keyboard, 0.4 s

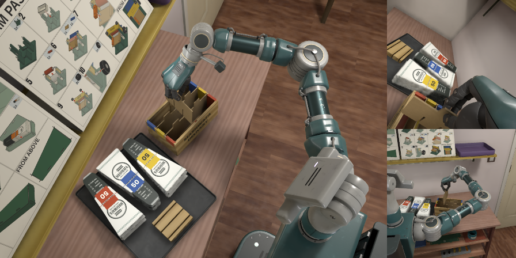R -91 1048 659, -9 100 0, -73 -6 -68, 0, tips 15 39 124, 24 53 125, 6 53 125, -10 43 56, -22 42 51. Base. Camera 1317, -3 89 45, 100 4 0

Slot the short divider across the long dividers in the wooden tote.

> d4 f22 w22 q4
